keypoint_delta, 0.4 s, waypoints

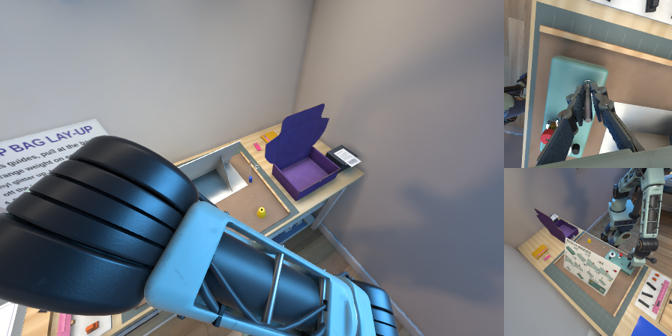R -364 603 161, 0 100 0, -87 0 50, 14. Base. Camera 1526, 0 75 66, 100 0 0

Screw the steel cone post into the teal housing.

R500516501488499491517500508 B500500500
